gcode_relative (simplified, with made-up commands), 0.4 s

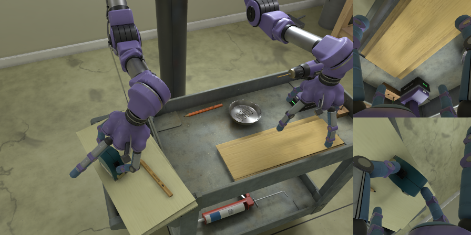R 693 -419 931, -7 -49 -87, -88 -38 29, 65, tips 0 -45 178, 127 0 173, 1 39 178, -126 0 173. L 737 259 892, 0 0 -100, 0 -100 0, 195, tips 0 110 179, 110 0 179, 0 -110 179, -110 0 179. Camera 1199 -379 1635, -63 21 -75, 32 95 -1

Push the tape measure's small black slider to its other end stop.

T1 G91 G1 X-0.2 Y16.2 Z27.4 A-0.8 B-2.1 C0.1 S133.2
T1 M100 (thumb) 0.0 -31.6 0.5
T1 M100 (index) 12.6 0.0 -9.1
T1 M100 (middle) -0.8 34.8 0.3
T1 M100 (ring) -16.3 0.0 -11.9
T2 G91 G1 X0.0 Y-0.1 Z0.0
